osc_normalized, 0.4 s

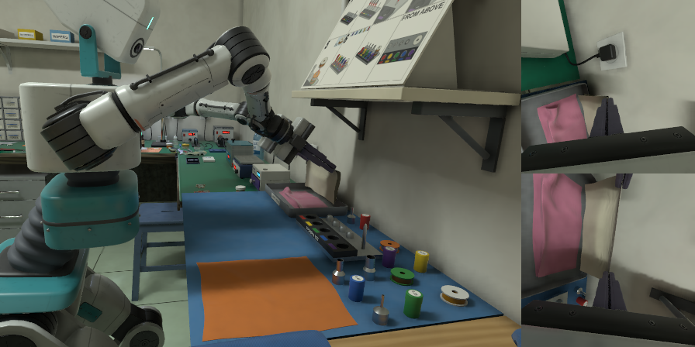R 670 -27 138, 83 -10 -55, 54 -7 84, 2. L 692 167 137, 83 -10 -55, 54 -6 84, 2. Base. Camera 132 -877 326, 35 91 -21, 94 -34 4

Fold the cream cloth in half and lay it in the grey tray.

[0.032, -0.004, -0.062, 0.000, 0.000, 0.000, 0.98, 0.033, -0.003, -0.057, 0.000, 0.000, 0.000, 0.96, 0.000, 0.000, 0.000]
